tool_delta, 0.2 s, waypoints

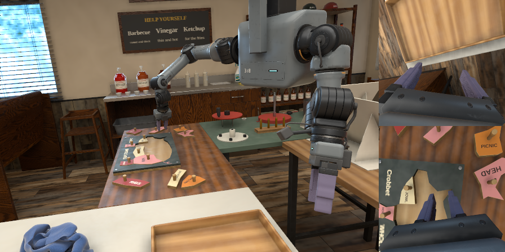R -193 400 1502, -15 93 34, 91 0 41, 32. L 250 314 489, -22 93 -29, 29 35 89, 94. Base. Camera 487, -2 26 97, 100 7 0

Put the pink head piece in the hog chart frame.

R506552502501500497500 L499500500500500500500 B500500500
